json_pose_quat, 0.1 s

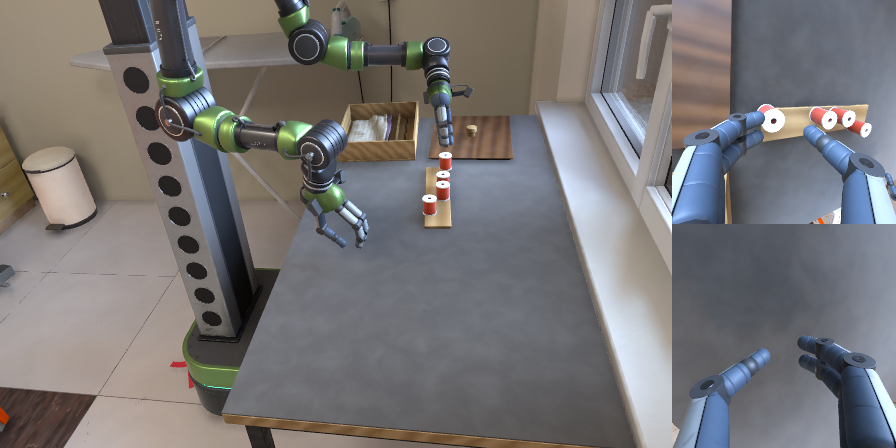R 377 -302 62, 40 0 -92, 88 -26 39, 30, tips 0 -24 145, 12 23 147, -12 23 147. L 566 115 90, 14 -38 -92, 0 -92 38, 43, tips 0 30 146, 12 -29 147, -12 -30 147. Base. Camera 595 -1218 729, -21 81 -55, 98 19 -11
{"right": {"position": [0.377, -0.302, 0.062], "rotation": [0.124, 0.778, 0.594, 0.164], "gripper": 0.030, "thumb": [0.000, -0.024, 0.145], "index": [0.012, 0.023, 0.147], "middle": [-0.012, 0.023, 0.147]}, "left": {"position": [0.566, 0.115, 0.090], "rotation": [0.195, 0.978, 0.013, 0.067], "gripper": 0.043, "thumb": [0.000, 0.030, 0.146], "index": [0.012, -0.029, 0.147], "middle": [-0.012, -0.030, 0.147]}, "base": [0.000, 0.000, 0.000]}

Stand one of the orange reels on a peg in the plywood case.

{"right": {"middle": [-0.012, 0.024, 0.147]}, "left": {"position": [0.566, 0.116, 0.077], "gripper": 0.042, "thumb": [0.000, 0.031, 0.145]}}
